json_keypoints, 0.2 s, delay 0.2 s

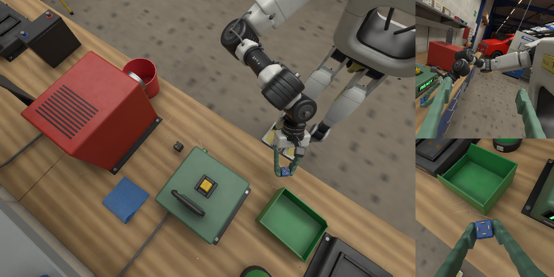R 583 -49 994, 46 38 -80, 64 -77 0, 28. L 348 160 1297, 4 -99 -10, -98 -6 17, 124. Camera 845 -186 1726, -26 -20 -94, -58 81 -1
{"right": {"points": [528.6, -94.0, 1091.0, 568.0, -29.9, 994.3, 598.9, -67.1, 994.4]}, "left": {"points": [342.5, 278.9, 1309.1, 276.9, 155.3, 1309.3, 418.6, 164.0, 1285.4]}}

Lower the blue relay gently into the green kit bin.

{"right": {"points": [564.7, -43.3, 1155.2, 620.1, 0.9, 1057.8, 630.2, -16.4, 1057.8]}, "left": {"points": [342.7, 279.3, 1309.0, 277.1, 155.6, 1309.1, 418.9, 164.3, 1285.2]}}
